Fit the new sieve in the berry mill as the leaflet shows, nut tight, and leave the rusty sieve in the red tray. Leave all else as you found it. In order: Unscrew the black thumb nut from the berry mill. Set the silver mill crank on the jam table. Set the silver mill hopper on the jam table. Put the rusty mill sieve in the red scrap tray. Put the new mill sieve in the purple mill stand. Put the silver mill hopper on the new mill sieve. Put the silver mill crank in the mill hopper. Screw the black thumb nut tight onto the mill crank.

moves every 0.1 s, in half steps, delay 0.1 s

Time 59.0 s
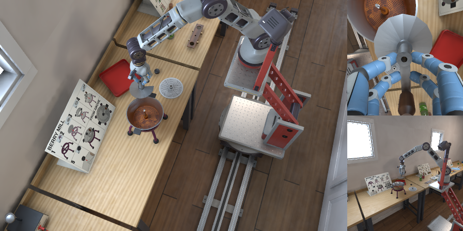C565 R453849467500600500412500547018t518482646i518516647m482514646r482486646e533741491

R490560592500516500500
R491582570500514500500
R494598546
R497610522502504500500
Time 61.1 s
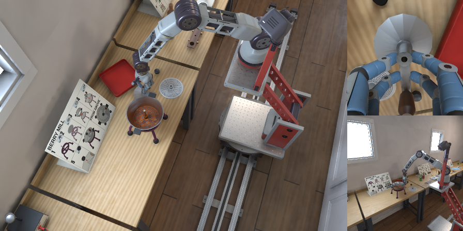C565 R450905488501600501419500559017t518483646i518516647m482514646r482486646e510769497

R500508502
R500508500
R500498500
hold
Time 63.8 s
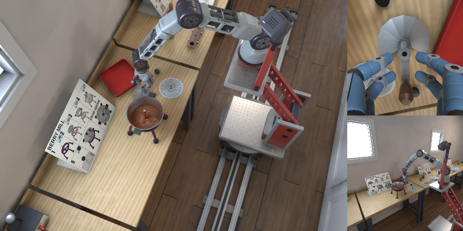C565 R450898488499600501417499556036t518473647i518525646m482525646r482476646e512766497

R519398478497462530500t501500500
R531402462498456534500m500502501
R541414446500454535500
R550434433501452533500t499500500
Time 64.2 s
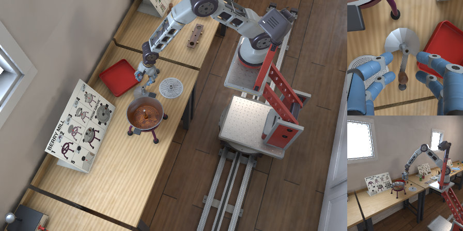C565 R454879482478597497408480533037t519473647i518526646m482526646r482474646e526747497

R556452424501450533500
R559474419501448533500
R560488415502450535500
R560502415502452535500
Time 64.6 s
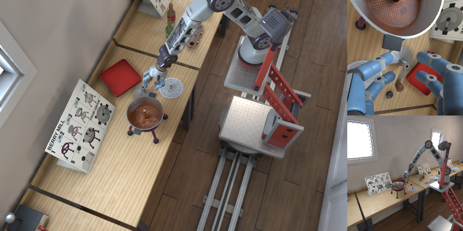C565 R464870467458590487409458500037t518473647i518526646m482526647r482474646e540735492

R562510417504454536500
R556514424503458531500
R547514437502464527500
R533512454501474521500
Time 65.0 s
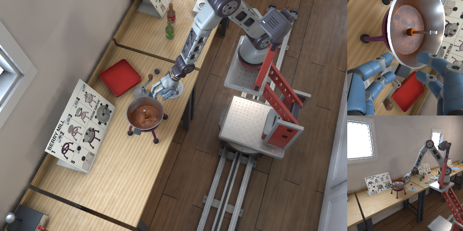C565 R475871451445579474425439473037t518473647i518526646m482526647r482474646e545734485

R521510470501482515500
R509504486
R503502495500496502500
hold
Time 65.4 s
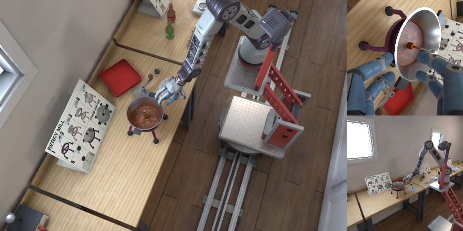C565 R478872445441574469434433465037t518473647i518526646m482526647r482474646e544737480

hold
hold
R497514497t500503500i500497501m500496500r500502501
R493530496t500505500i500496501r500504501
R487548493t500501500i500499500m500498500r500501500
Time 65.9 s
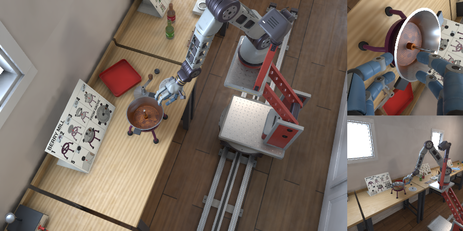C565 R478873445441574469435433465036t518474647i518526646m482526647r482474646e543737480

R486552491t500506498i500491497m500491497r500509497
R486548491t500501500i500498500m500499500r500502500
R489536493t500505499i500493498m500494498r500506498
R495520497t500499501i500502501m500503501r500498501
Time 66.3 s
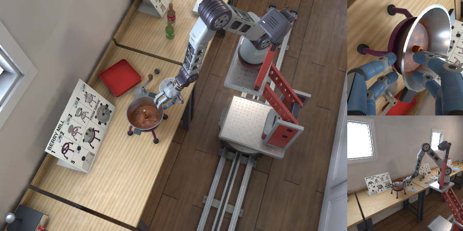C565 R475883443441575469434433465024t518480646i518520645m482519645r482480645e536745475

Rr500498501
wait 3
Rt500503500i500497500m500497500r500503500
Rt500505500i500496500m500496500r500505500
Ri500496500m500496500r500505500
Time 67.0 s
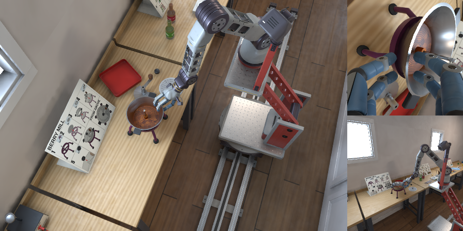C565 R475885443441574469434433465026t518479647i518521646m482521646r482479647e534747474

Rt500505500i500496500m500496500r500505500
Rt500505500i500496500m500496500r500505500
Rt500505500i500496500m500496500r500505500
Rt500505500i500495500m500496500r500505500
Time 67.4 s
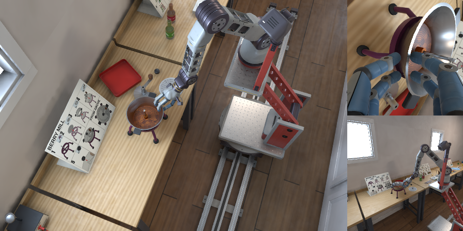C565 R475885443441574469434433465013t518487647i518515646m482516646r482486647e534747474

Rt500505500i500495500m500496500r500505500
Rt500505500i500495500m500496500r500505500
Rt500505500i500495500m500496500r500505500
Rt501500500i500495500m500496500r500505500
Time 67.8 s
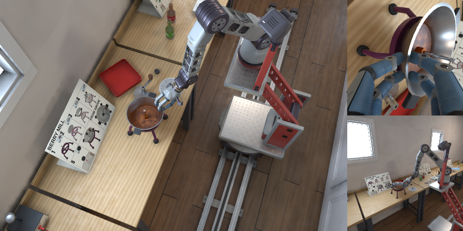C565 R475885443441574469434433465001t518493647i518510647m482511646r482492647e534747474

Rt500499500i500500499m500495500r500501500
Rt500506497i500492496m500493497r500508496
Rt500518491i500476487m500478488r500524486
Rt500527484i500464476m500466476r500536474
Rt500528482i500461472m500462472r500539471
Ri500461472
hold
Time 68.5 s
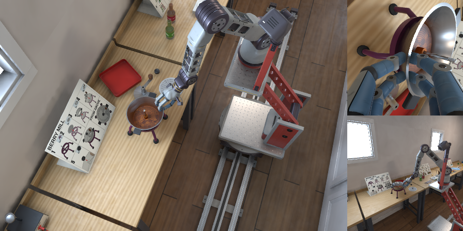C565 R475886443441575469434433465000t519496646i518508646m482507646r482495646e534747474

hold
hold
hold
R500496500
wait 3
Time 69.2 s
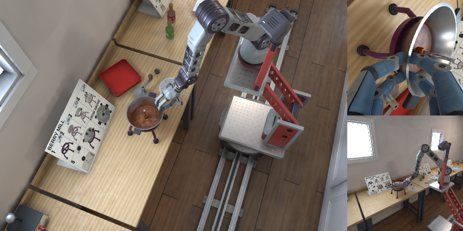C565 R475885443441575469434434465000t519496645i518508646m482508646r482495646e534747475

R500484500
R500466500
R500440500
R500426500
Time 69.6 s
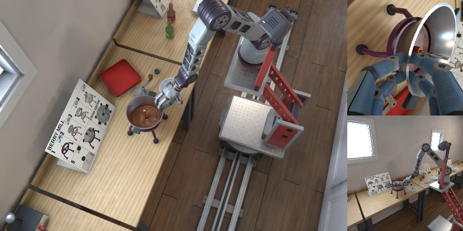C565 R475881443441575469434434465000t519496645i518508646m482508646r482495646e536745476

R500410500
R500408500
R498406498
R494410490
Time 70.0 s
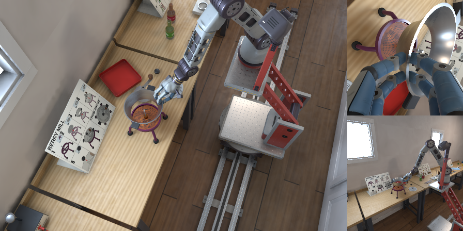C565 R475864443441575469434434465000t519496645i518508646m482508646r482495646e548733482

R485428474498496502500
R473454455498494502500
R460492434500492502500i500460471r500537473
R450520419500492502500
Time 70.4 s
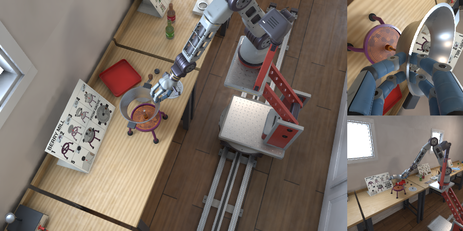C565 R471852437442575467435434463000t519496645i518508646m482508646r482495646e556728486

R448544412498492502500
R447552414497492503500
R450556413497492503500
R450558413497492503500
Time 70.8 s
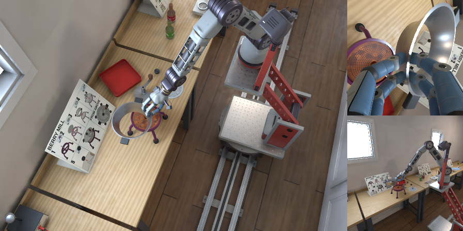C565 R460860420444574464438433460000t519496645i518508646m482508646r482495646e546737476

R450558413497494503500
R450558413499494504500
R447558414499494504500
R448558412497494503500
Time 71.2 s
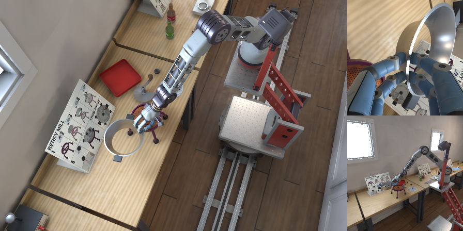C565 R449872402445574461440433457000t519496645i518508646m482507646r482495646e536752464

R450558413498494502500
R450556413498494502500
R449558415497494503500
R449560415
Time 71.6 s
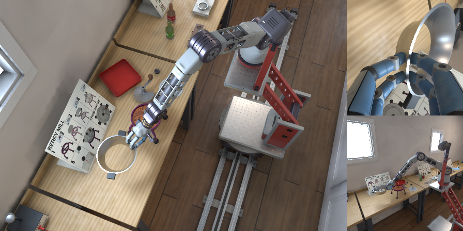C565 R439884385447574459442432455000t519496645i518508646m482507646r482495646e528770454

R450566419497496503500
R455572426497496503500
R467578446
R479574465
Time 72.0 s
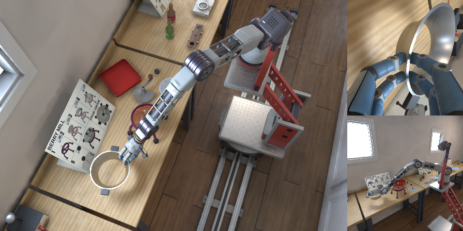C565 R429898370447573457444432454000t519496645i518508646m482507646r482495646e523793446

R489560483
R495542495
R500520500
hold
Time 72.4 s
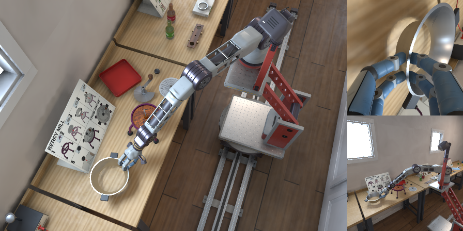C565 R427909367447573456444431454000t519496645i518508646m482507646r482495646e521809444

R500498500
hold
R498500502498500502500
hold
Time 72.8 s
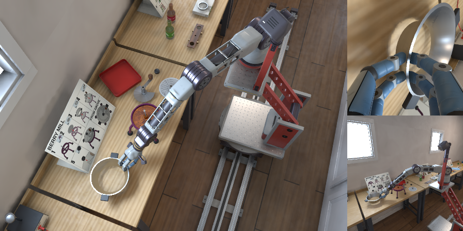C565 R427909367447572456444431454000t519496645i518508646m482507646r482495646e521810444

Rt499526483i501460470m501462472r501537474
hold
R500500500
R500504500
R500510500502500500500
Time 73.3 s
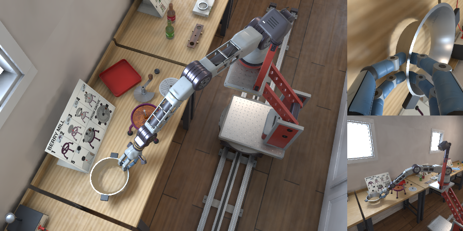C565 R427909367447572456444431454000t519496645i518508646m482507646r482495646e521810444

R500512500
R500512498
R500510500
R500512500
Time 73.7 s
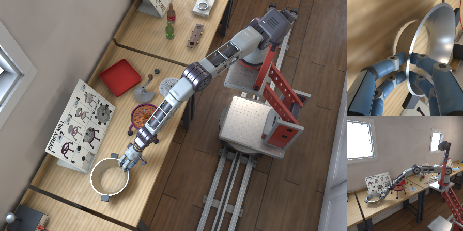C565 R427912367447573457444432454000t519496645i518508646m482507646r482495646e521812444

R500510500
R500508500
R500498500
hold
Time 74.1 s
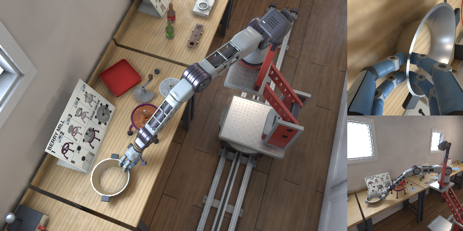C565 R427913367447573457444431454000t519496645i518508646m482508646r482495646e521814444

hold
hold
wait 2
R500500500500500500500t499520488i501467479m501470481r501529482
Rt500507497i500488495m500489495r500511495
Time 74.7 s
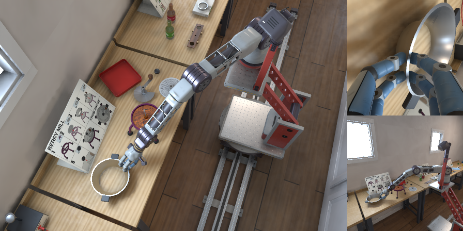C565 R427913367447573457444432453000t519496645i518508646m482507646r482495646e521814444

Rt500499500i500500501m500500501r500500501
Ri500501500m500501500r500499500
Rt500500499
Rt500500499i500500499m500500499r500499499
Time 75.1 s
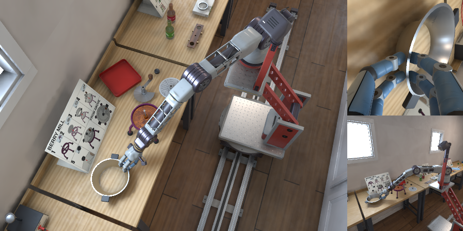C565 R427913367447573457444432453001t519494646i518510647m482510647r482493647e521814444

Rt500498499i500502499m500502499r500497499
Rt500492500i500506499m500506499r500491500
Rt500487501i500511500m500512500r500488501
hold
Ri500505501m500505501
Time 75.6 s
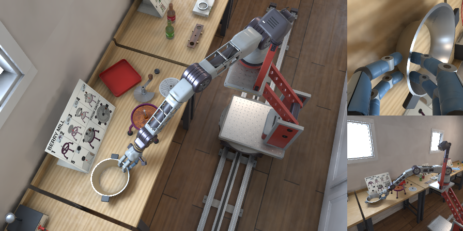C565 R427913367447573457444432453014t519486646i518516646m482515646r482486646e521814444

Rr500497500
hold
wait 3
R500502500
hold
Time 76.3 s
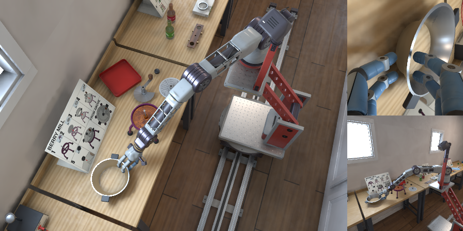C565 R427913367447573457444432454025t519480646i518521647m482521647r482479647e521814444

hold
hold
R503486505t500498500i500501500m500502500r500498500
R508470508t500494500i500505500m500505500r500495500
R511444513495506493500t500491500i500508500m500508500r500492500
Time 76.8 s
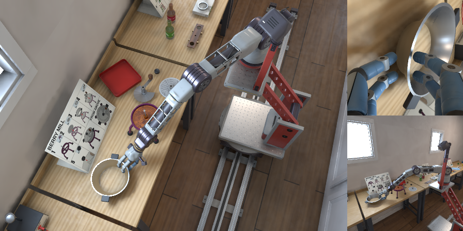C565 R427913367447573457444432453025t519480646i518521647m482521647r482479647e521813444

R515426516491516486500i500507500m500507500
R515406524485530476500
R518398531482540469500
R520400548479548465500
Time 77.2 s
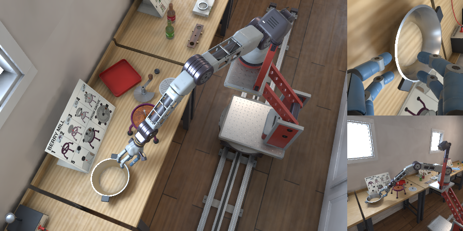C565 R430899370448575458434434464041t519471646i518528647m482528647r482472647e522797445

R524406559479552465500
R527418574479554467500
R527428582481554467500
R528442592481556467500
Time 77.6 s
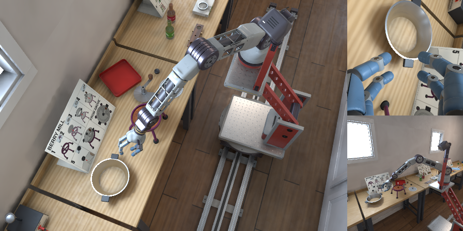C565 R435880381452580463414449500042t519471646i518529647m482529647r482471647e526775452

R530452597481558467500
R530462603480560469500
R529470607482562469500
R531478607484564472500
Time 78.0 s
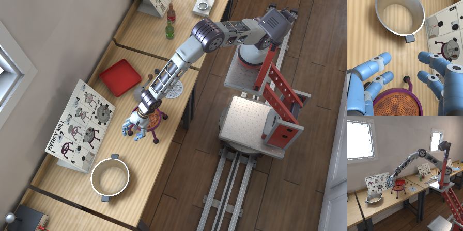C565 R441870400456585469414470541042t519471646i518529647m482529647r482471647e531759462

R529484607484564472500
R525490598485558476500
R520494584488550479500
R517498561491538486500
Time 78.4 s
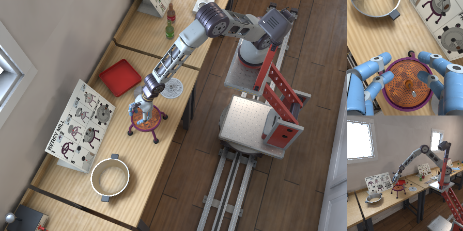C565 R448866421461589476436492577042t519471646i518529647m482529647r482471647e535748472

R511498541494526490500
R506502520
R501500506500504498500
hold
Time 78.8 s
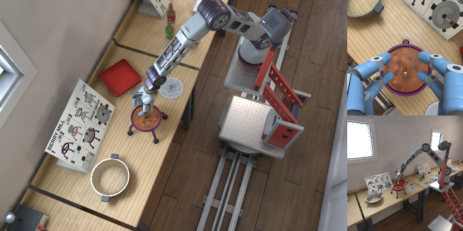C565 R451866431463590480452500588042t519471646i518529647m482529647r482471647e536745476

hold
hold
R502512500t500503500i500496500m500496500r500504500
R504526501t500505500m500495500
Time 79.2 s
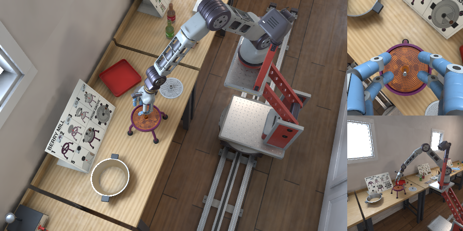C565 R451866431463591480453500588042t519471646i518529647m482529647r482471647e536745476

R504546501t500502500i500499500m500499500r500501500
R503560503t500506499i500490498m500491498r500510498
R503568503t500501500i500499500m500499500r500501500
R502568502t500504499i500494498m500494498r500506498
